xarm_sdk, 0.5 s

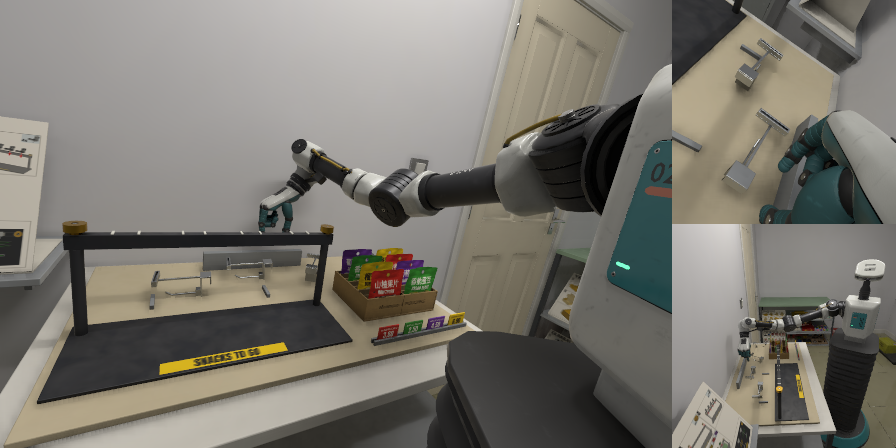R 469 -609 975, -5 8 -100, 88 47 -1, 20, tips 15 22 124, 15 71 125, 6 43 74, -10 40 66, -22 39 60. Base. Camera 292 193 1230, 2 -97 -24, -99 -5 14
arm.set_servo_cartesian([468.5, -609.4, 975.1, -179.5, -5.5, 118.2])
arm.set_gripper_position(176)
arm.move_thumb(15.0, 22.4, 124.4)
arm.move_index(15.2, 71.1, 125.4)
arm.move_middle(6.1, 43.4, 74.4)
arm.move_ring(-10.1, 40.0, 66.3)
arm.move_little(-21.5, 39.1, 59.6)
base.move(0.0, 0.0, 0.0)

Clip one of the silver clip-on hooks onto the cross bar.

arm.set_servo_cartesian([434.0, -610.0, 960.0, -182.2, 2.1, 139.2])
arm.set_gripper_position(180)
arm.move_thumb(14.5, 21.8, 124.3)
arm.move_index(15.0, 71.3, 125.4)
arm.move_middle(6.1, 43.4, 74.2)
arm.move_ring(-10.2, 40.0, 66.4)
arm.move_little(-21.3, 39.3, 59.5)
base.move(-0.1, -0.1, 0.0)
